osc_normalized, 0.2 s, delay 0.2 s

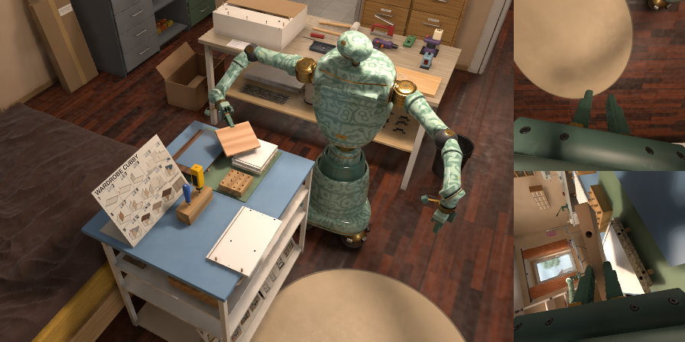R 376 -515 141, 61 73 -32, -20 -26 -95, 16. L 575 544 107, 0 1 -100, -96 29 1, 22. Base. Camera 1967 381 1562, -65 -31 -69, -43 90 0

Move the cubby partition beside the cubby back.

[-0.047, -0.141, -0.017, -0.010, 0.003, -0.320, 1.00, 0.000, 0.000, 0.000, 0.000, 0.000, 0.000, 0.59, 0.000, 0.000, 0.000]
